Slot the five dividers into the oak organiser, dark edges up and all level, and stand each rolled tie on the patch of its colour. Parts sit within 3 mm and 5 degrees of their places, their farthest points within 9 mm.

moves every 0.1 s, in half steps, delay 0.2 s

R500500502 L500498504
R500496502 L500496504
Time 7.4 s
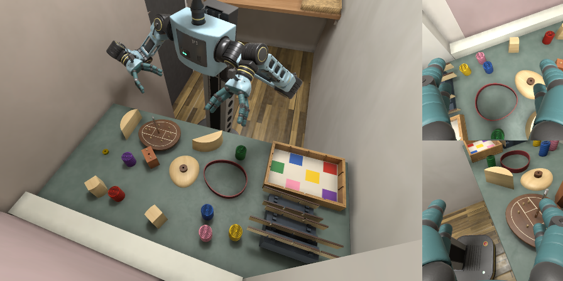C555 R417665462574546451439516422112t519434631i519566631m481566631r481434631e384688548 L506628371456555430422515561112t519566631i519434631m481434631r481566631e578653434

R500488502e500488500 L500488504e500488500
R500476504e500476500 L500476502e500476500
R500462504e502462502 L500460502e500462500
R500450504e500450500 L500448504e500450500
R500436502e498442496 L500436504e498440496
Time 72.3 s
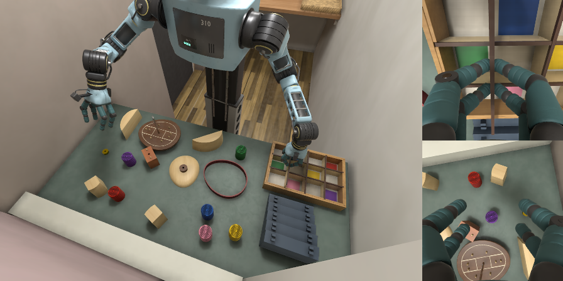C555 R386645380476587456412500548063t519460631i519540631m481540631r481460631e383627472 L581707369502600499594498466000t519506630i519492631m481493630r481507630e572640444

L502526502
L500532502
L500536500
L502538500e504502492
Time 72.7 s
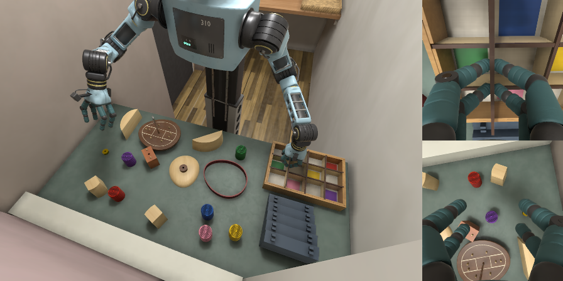C555 R386645380476587456412500548063t519460631i519540631m481540631r481460631e383627472 L581710369502600499594498466000t519506630i519492631m481493630r481507630e572641444

L502536500e512498492
L502532502t500476486m500537470e516494494
L502522502
hold
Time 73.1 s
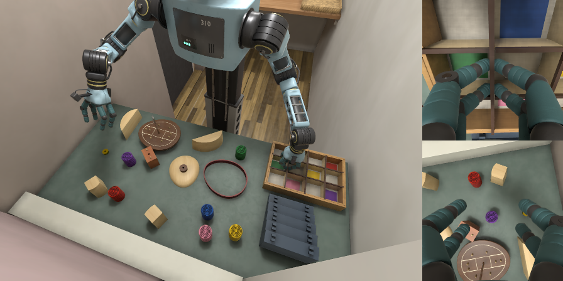C555 R386645380476587456412500548063t519460631i519540631m481540631r481460631e383627472 L581715369502600499594498466000t519506630i519492631m481493630r481507630e573641442

hold
hold
hold
Lt500481490i500531479m500530479r500471480
Lt500493498i500512495m500511495r500489495
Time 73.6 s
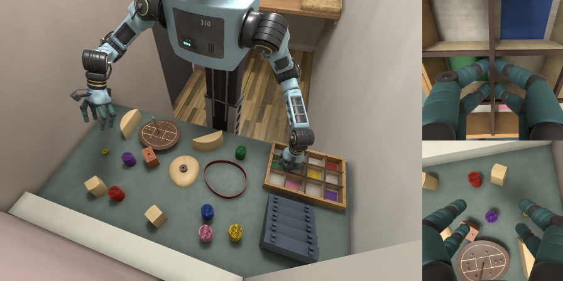C555 R386645380476587456412500548063t519460631i519540631m481540631r481460631e383627472 L581716369502600499594498466000t519507631i519491631m481492631r481508630e574640442

Lt500501500i500499500m500499500r500501500
Lt500503500i500497500m500497500r500503500
Lt500505500i500495500m500495500r500505500
Lt500518500i500483499m500483500r500518500
Lt500526500i500474499m500474499r500525500
L500500502t500521500i500479500m500479500r500521501
Lt500511500i500488500m500488500
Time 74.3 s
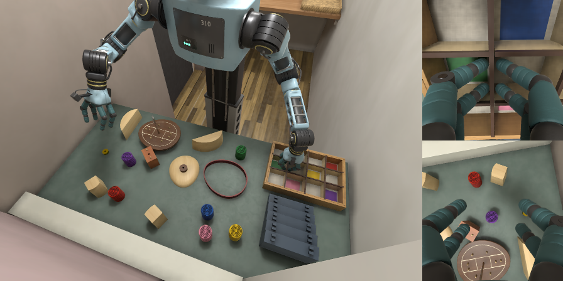C555 R386645380476587456412500548063t519460631i519540631m481540631r481460631e383627472 L581717368502600499594498466022t519519631i519481631m481481631r481519631e574640442

Li500496500
hold
hold
L500498502
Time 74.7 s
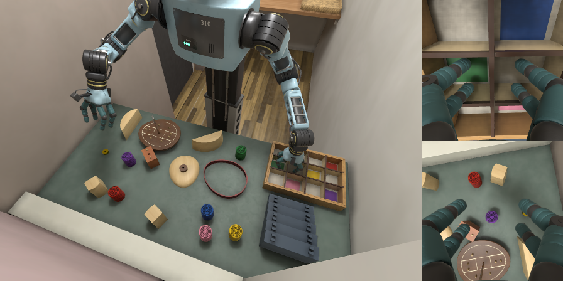C555 R386645380476587456412500548063t519460631i519540631m481540631r481460631e383627472 L581717368502600499594498466054t519535631i519465631m481465631r481535631e574640442

L500486502
L500468502
L500436500
L496406496498504502500
L486380486498516502500
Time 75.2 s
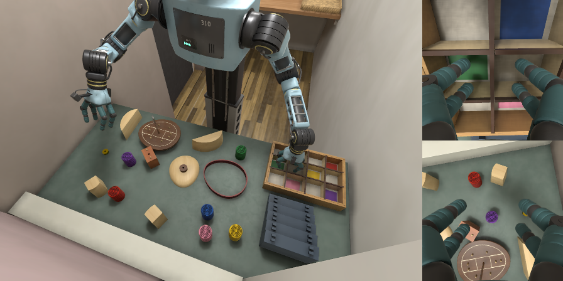C555 R386645380476587456412500548063t519460631i519540631m481540631r481460631e383627472 L581711368502600499594498466054t519535631i519465631m481465631r481535631e575639443

L470366473496532502500
L451370453492554502500
L431384437488574502500
L415408423486590500500
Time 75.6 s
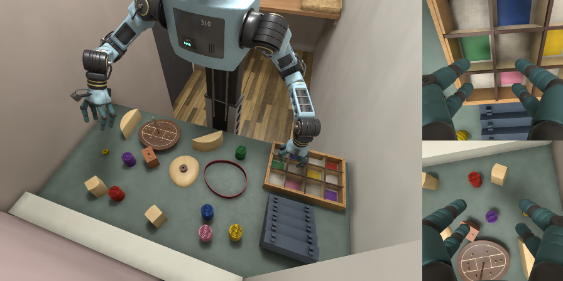C555 R386645380476587456412500548063t519460631i519540631m481540631r481460631e383627472 L577694365501600496589498454054t519535631i519465631m481465631r481535631e580636443

L407430414484598498500
L406448412484600496500
R502500502 L404460412482600496500
R512500500502494502500 L403466414480600494500
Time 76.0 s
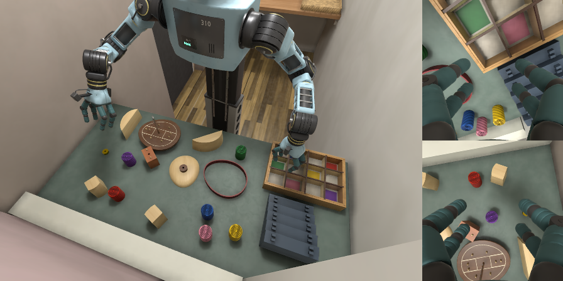C555 R386645380476587456412500548063t519460631i519540631m481540631r481460631e383627472 L564681352498599489556492418054t519535631i519465631m481465631r481535631e588634430

R528504494502488506500 L403468416478600492500
R558508487504474510500 L403470418478600490500e516478388
R588512482506460516500 L405470420476600488500e508474388
R624518478508446520500e509504448 L405470420476600486500e500470386
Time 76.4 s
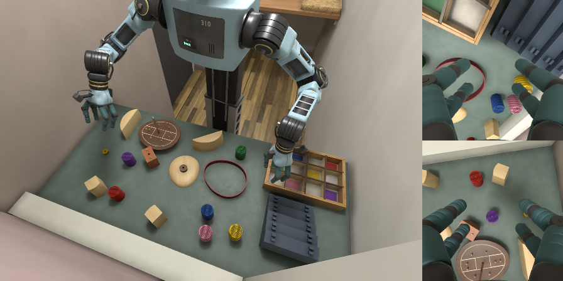C555 R390646379477587456410497543063t519460631i519540631m481540631r481460631e383628471 L548676338494598481505481402054t519535631i519465631m481465631r481535631e592631413

R652522479510434522500e513504436 L405470422474600484500e492468388
R670526485510430518500e511498428 L405470422474598482500e482468392
R680528495510430514500e517498424 L405470424472598480500e472474397
R682528507508436508500e517494424 L405468426472596476500e460484405
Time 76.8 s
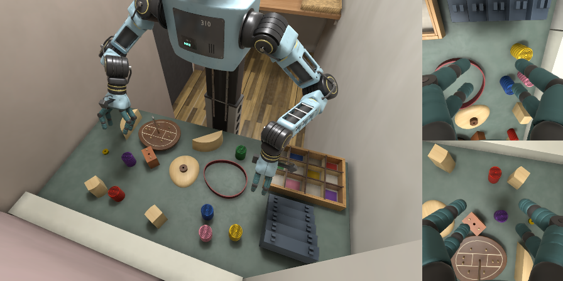C555 R411649375481586453402485513063t519460631i519540631m481540631r481460631e385629462 L533672325491596473453472416054t519535631i519465631m481465631r481535631e592627395

R682528519506440502500e529504429 L405468428470596475500e447494415
R679526531504446496500e535508435 L403468428470596471500
R679526541504450490500e539510441 L403468428470594471500
R677526553502456484500e547518451 L401468430469594469500
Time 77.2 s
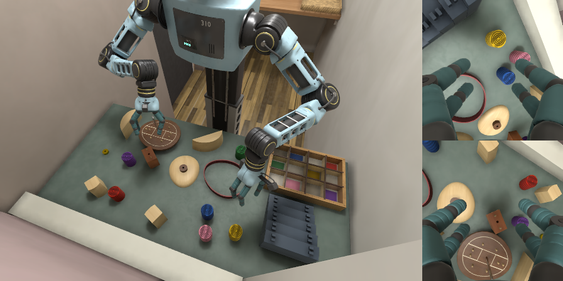C555 R444654377495588452405482476063t519460631i519540631m481540631r481460631e389629450 L516667312487593464412473461054t519535631i519465631m481465631r481535631e584625381

R673526561502460478500e553528465 L401468430469592467500
R657524565502468476500e554536479 L405470436469588467500
R637520562504474474500e552536491 L415470440471580467500
R603516552502482478500 L433476455476562476500
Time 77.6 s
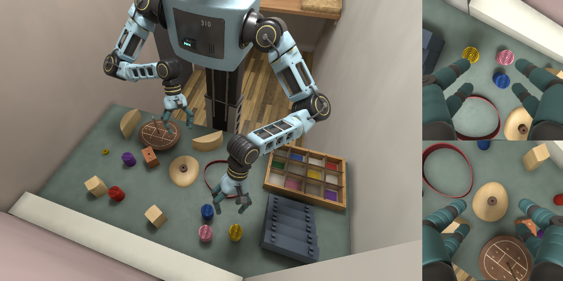C555 R467658384511588454410489459063t519460631i519540631m481540631r481460631e397633443 L503663302484590458401485506054t519535631i519465631m481465631r481535631e573625371

R571510539502488482500 L451482469482544482500
R542506525 L470488483488526490500
R520502514
hold
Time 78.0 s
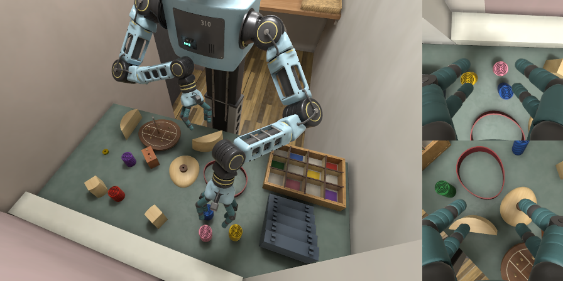C555 R482660391523587456413499451063t519460631i519540631m481540631r481460631e402637443 L494660296482587454406499535054t519535631i519465631m481465631r481535631e566624366

hold
hold
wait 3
L498498504
hold
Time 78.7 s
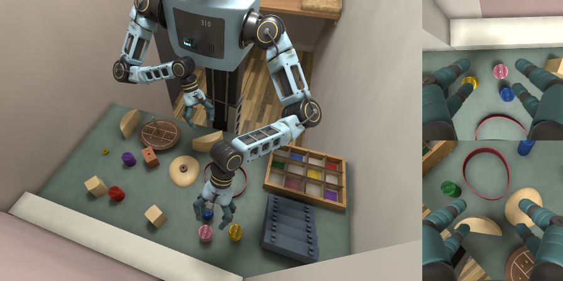C555 R482660391524587456413500451063t519460631i519540631m481540631r481460631e403637443 L494660296482586453407500536054t519535631i519465631m481465631r481535631e566623365

hold
B498503498
B494512493
B488526487
B482539481
B478547476
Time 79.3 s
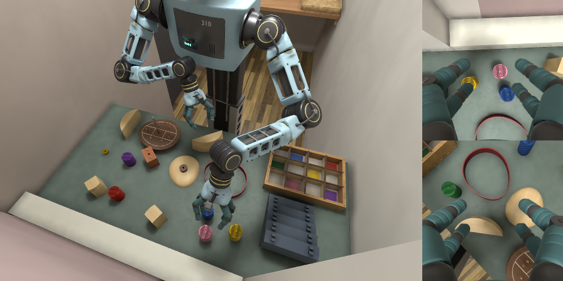C555 R485660391524586456412500453063t519460631i519540631m481540631r481460631e408637445 L494660296481586453408501538054t519535631i519465631m481465631r481535631e569623364

B475552473
B475553473
B477549475
L492500502 B481540478
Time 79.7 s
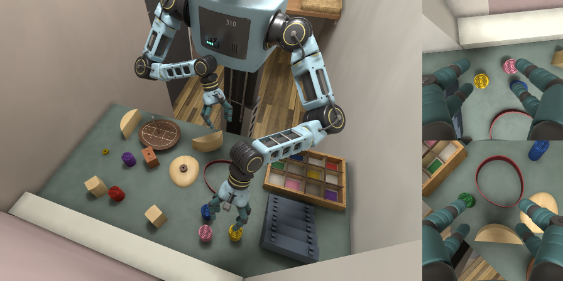C555 R506660391520587454409499459063t519460631i519540631m481540631r481460631e430637450 L508660295477586455411500545054t519535631i519465631m481465631r481535631e585623357

B486529484
B493516491
hold
hold
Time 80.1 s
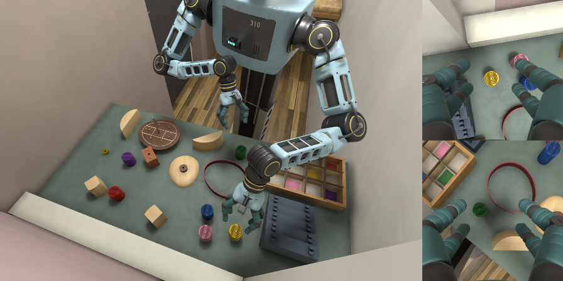C555 R517660389517587453407499464063t519460631i519540631m481540631r481460631e444637453 L514660293475586456413500549054t519535631i519465631m481465631r481535631e594624352

hold
hold
hold
hold
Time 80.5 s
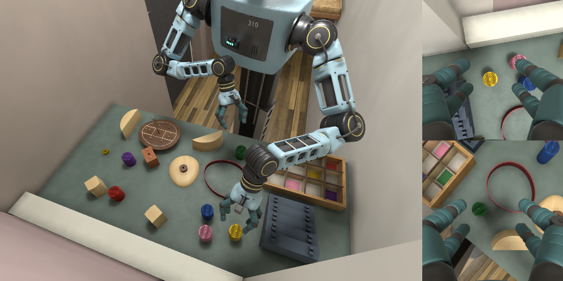C555 R515660390518587453407500464063t519460631i519540631m481540631r481460631e444637453 L512660294475586456413500549054t519535631i519465631m481465631r481535631e594623352

hold
hold
hold
hold
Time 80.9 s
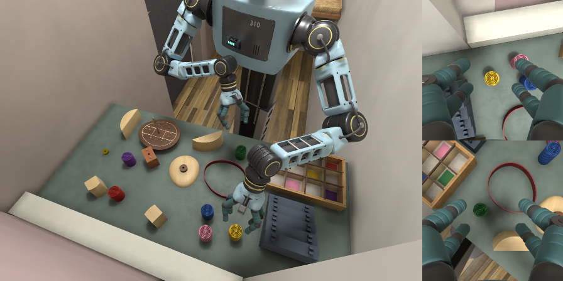C555 R516660389518587453407500464063t519460631i519540631m481540631r481460631e444637453 L514660293475586456413500549054t519535631i519465631m481465631r481535631e595623352

hold
hold
hold
R500508502e500508500 L500506504e496508500
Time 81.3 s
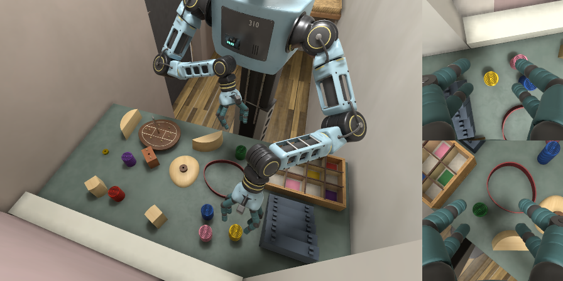C555 R516660389518587453407500464063t519460631i519540631m481540631r481460631e444637453 L513660293475586456413500549054t519535631i519465631m481465631r481535631e595623352

R498522504e500522500 L498522504e496524500
R498540504e498540502 L498540504e498540500
R500558504e498552504 L500556502e498554500
R500566502e498558504 L500564502e498558500
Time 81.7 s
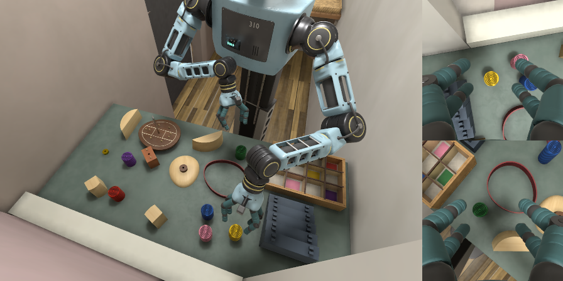C555 R516663389518587453407500464063t519460631i519540631m481540631r481460631e444640453 L513663294475586456413500549054t519535631i519465631m481465631r481535631e594626352

R500566502e498558502 L500564502e498560502
R500562502e498558502 L500562504e498560500
R500556504e498558500 L500556504e498558500
R500556504e500558500 L500556504e498558500
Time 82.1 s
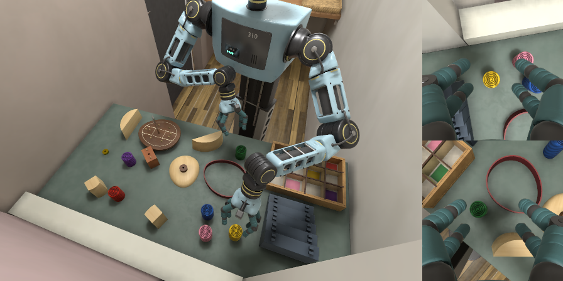C555 R516673389518587453407500464063t519460631i519540631m481540631r481460631e444649453 L513673293475586456413500549054t519535631i519465631m481465631r481535631e594635352

R500554504e500556500 L500554504e498558500
R500554502e500556500 L500552502e498556500
R500544502e500554496 L500542502e496554498
R500528502e500540494 L500528502e496540496
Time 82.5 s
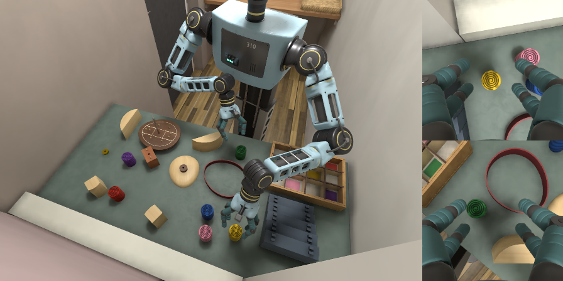C555 R516682390518587453407500464063t519460631i519540631m481540631r481460631e444658453 L513682293475586456413500549054t519535631i519465631m481465631r481535631e595644352

L500512504
hold
R500502504
hold
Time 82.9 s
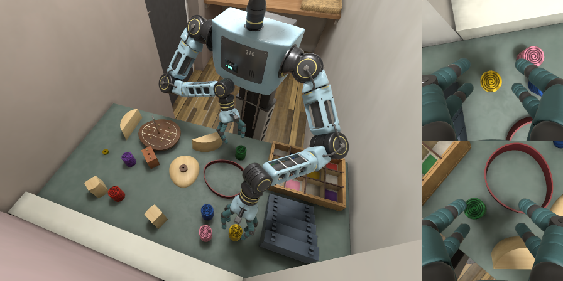C555 R516686389518587453407500464063t519460631i519540631m481540631r481460631e444663452 L513686293475586456413500549054t519535631i519465631m481465631r481535631e595649352

hold
hold
R512502498500496500500t500498500i500502500m500502500r500498500 L498510502t500503500i500496500m500496500r500504500
R528506494500492500500 L500524502t500507500i500493500m500493500r500507500
R556520487500486500500t500498500 L500546500m500493500
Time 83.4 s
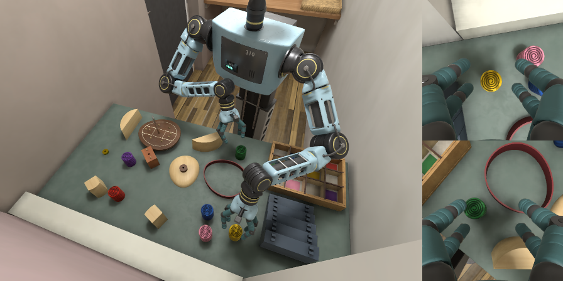C555 R516686389518587453407500464064t519460631i519540631m481540631r481460631e445663452 L513686294475586456413500549054t519535631i519465631m481465631r481535631e595649352

R574540483500482500500 L502566500
R568568483500484498500 L502582498
R550592489500488498500 L502588498
R526604496 L502586500
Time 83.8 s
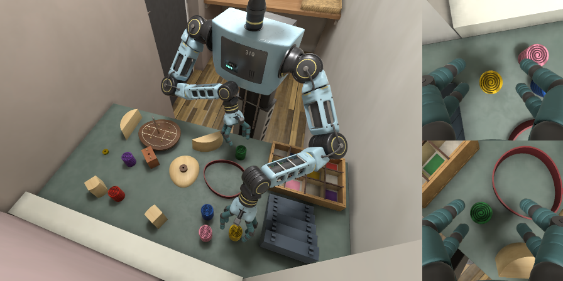C555 R524690387521587455410500457067t519458631i519542631m481541631r481458631e450664448 L513693293475586456413500549067t519542631i519459631m481458631r481541631e594652354

R510602502e510520528 L500578502
R502584504 L500562504
R500564504 L502546504
R500538504 L502526504
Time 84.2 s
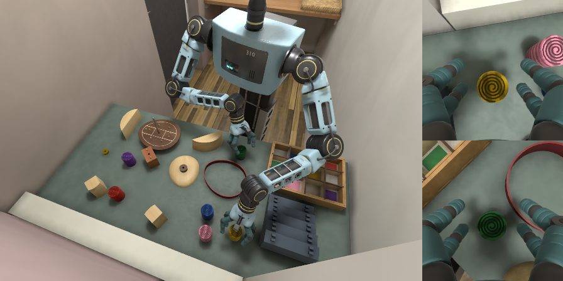C555 R529705386523587456411500454067t519458631i519542631m481542631r481458631e452667451 L513707292475586456413500549068t519542631i519458631m481458631r481542631e593655356

L500512502
hold
hold
hold
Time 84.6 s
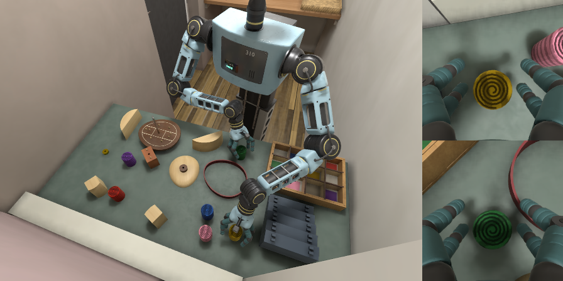C555 R529712386523587456411501454067t519458631i519542631m481542631r481458631e453668452 L514712293475586456413500549068t519542631i519458631m481458631r481542631e592656356

hold
hold
Rt500512500i500488500m500488500r500512500 Lt500488500i500512500m500512500r500489500
hold
Rt500512500i500489500m500489500r500512500 Lt500488500i500512500m500512500r500489500
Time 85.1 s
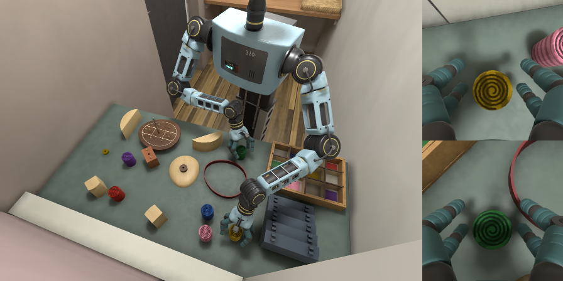C555 R529712386523587456411501454057t519464631i519537631m481537631r481463631e453668452 L513712293475586456413500549057t519536631i519463631m481463631r481537632e592656356

Rt500504500i500496500m500496500r500504500 Lt500493500i500508500m500508500r500492500
Rt500508498i500487497m500487497r500513497 Lt500492499i500512498m500512498r500487498
Rt500505500i500495500m500495500r500505500 Lt500496500i500504500m500505500r500495500
Ri500496500m500495500r500505500 Lt500499500r500496499
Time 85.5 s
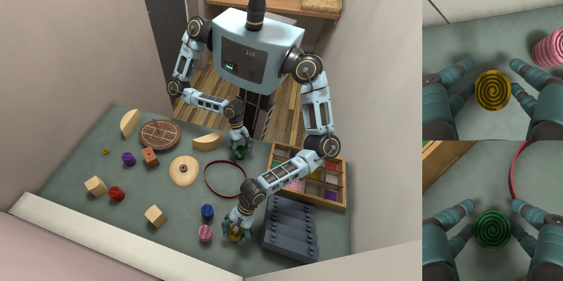C555 R529712386523587456411501454040t519472631i519528631m481529631r481471631e453668452 L513712293475586456413500549037t519526631i519473631m481471631r481529631e592656356

Rt500506499i500490498m500488498r500511498 Lt500490497i500515496m500518495r500482495
Rt500516495i500475491m500473491r500527491 Lt500499501i500501501m500504500r500496500
Rt500503499i500495499m500494498r500506498 Lt500494499i500509498m500511498r500490498
Rt500494502i500509503m500503501r500498501 Lt500504502i500494502m500500501r500500501
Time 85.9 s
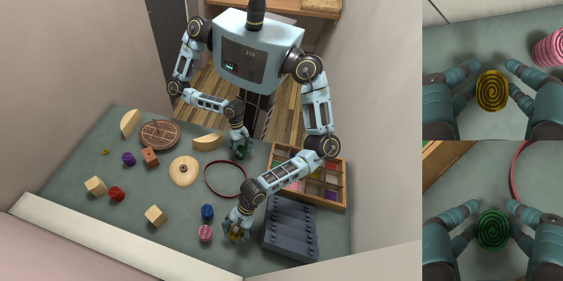C555 R529712386523587456411501454017t519482629i519515629m481521630r481478630e453668452 L514712293475586456413500549021t519519630i519483629m481476631r481523631e592656356

Rm500505501r500495501 Lm500501500
Ri500509502m500502501r500498501 Lt500504501i500494501
hold
Lr500498499
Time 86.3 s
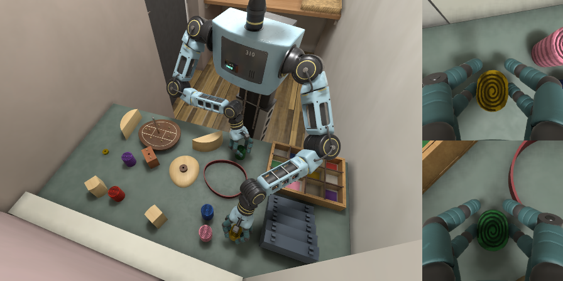C555 R529712386523587456411501454029t519477631i519522631m481525631r481475631e453668452 L513712293475586456413500549029t519523631i519478631m481475632r481525632e592656356

R500500502i500501500r500502500 Lm500503499
R500492502m500498500 L500492504r500497499
R500480502 L500482504m500503499r500497499
R500454502m500497499r500502500 L500460504m500503499
R500422502r500503500 L500430502m500504499r500496499
R498390500 L502402504
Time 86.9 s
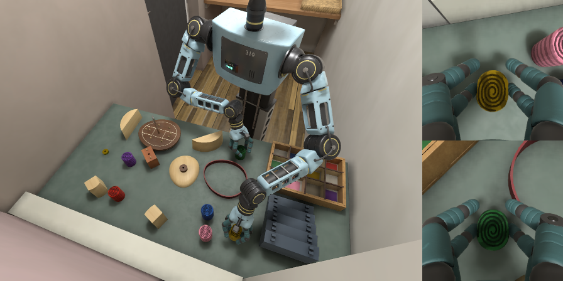C555 R529710386523587456411501454031t519476631i519523631m481525632r481475632e452667451 L514710293475586456413500549031t519523631i519477631m481475631r481525631e593655356

R496368496500502502500e503478456 L506378508
R488356482500504502500m500497500r500503499e505466440 L514366520e520468482
R481352462500508500500e499446422 L523362530500498500500m500504499r500496499
R465374431500514500500 L537376547
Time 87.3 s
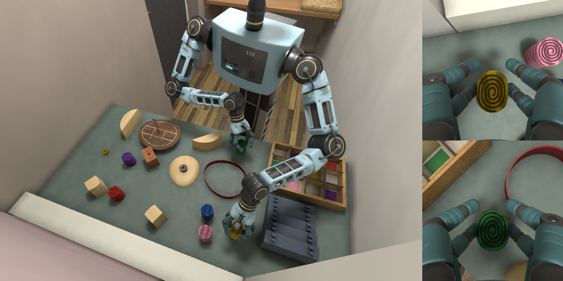C555 R529693385523587456411500454031t519476631i519523631m481524631r481476632e452664445 L514696293475586456413500549031t519524631i519477631m481476631r481525631e596650353

R450412397500520500500m500497499 L549400559500496498500
R436452367500526500500 L551432561
R429478351498530500500 L543460553
R427490351498530500500e517464456 L529480539m500504499r500496499
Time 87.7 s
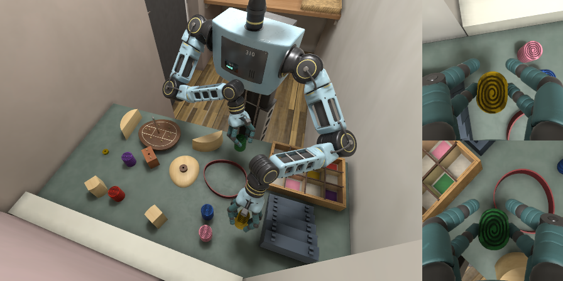C555 R523676373520587455408500461031t519476631i519523631m481524631r481476631e452655434 L520677300475586455412500548031t519524631i519477631m481476631r481524631e604645353

R430494363498528500500e521468460 L516492524502498500500
R442498389498522502500r500503499e521474466
R457498419496516502500 Lm500504500
R471500449496510502500 Lr500496500
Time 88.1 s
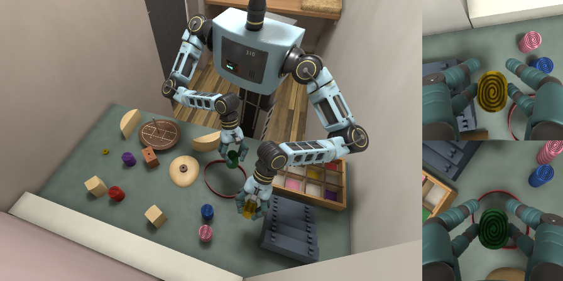C555 R512674350513587453403501476031t519476631i519523631m481523631r481476631e455650427 L524674305476586455412500547031t519524631i519477631m481476631r481524631e608643354

Lm500504500
R492500492
R498498500498502500500r500502499
hold
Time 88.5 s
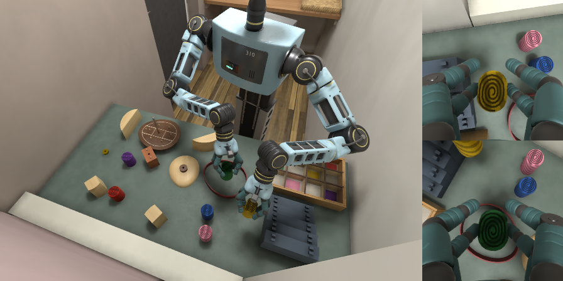C555 R508674341509587451402500481031t519476631i519523631m481524631r481477631e456648425 L525674305476586456412500547031t519524631i519477631m481477631r481523631e608643354

L500498502
Lr500497499
Lm500503499
hold
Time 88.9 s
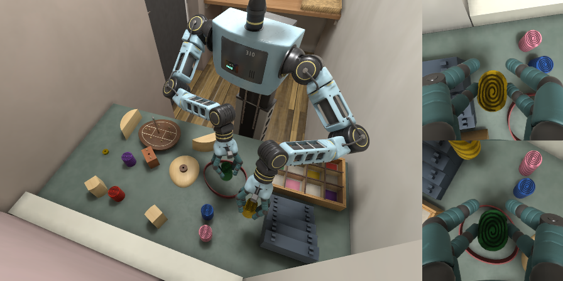C555 R508674341509587451402500482031t519476631i519523631m481524631r481477631e456648425 L525674305476586456412500547031t519524631i519477631m481477632r481523631e608643354

R498498504r500502500
hold
Lm500503499
Rm500498500
